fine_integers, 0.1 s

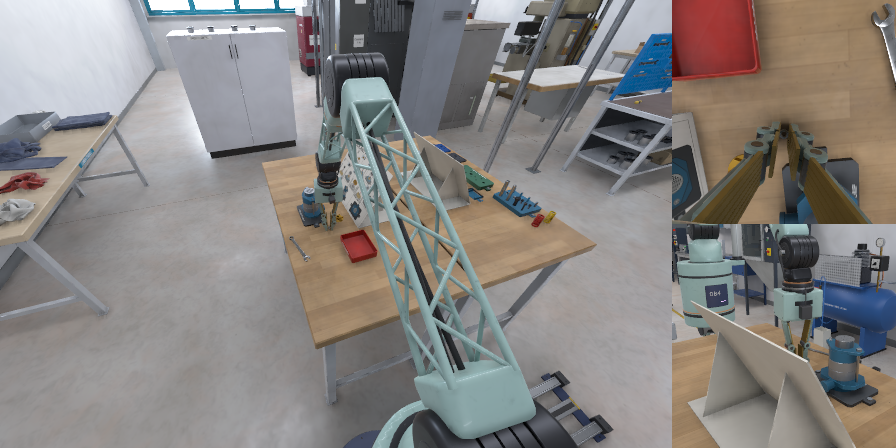R 943 -98 25, 0 0 -100, 24 97 0, 12. Camera 59 182 858, 70 -25 -66, -34 -94 0
94330,-9833,2533,-3730,-31143,-19,1225

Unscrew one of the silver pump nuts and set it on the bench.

94331,-9835,2333,-3753,-31193,17,851
